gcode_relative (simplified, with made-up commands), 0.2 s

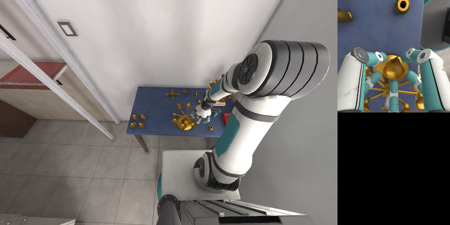R 434 -46 125, 3 4 -100, -47 88 2, 52, tips 0 -34 146, 33 -11 147, 20 28 146, -20 27 147, -33 -11 146. Base. Camera 12 186 846, 55 -1 -84, -1 -100 0

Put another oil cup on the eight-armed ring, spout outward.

G91 G1 X0.0 Y-0.5 Z9.9 A0.0 B0.0 C0.0 S52.5
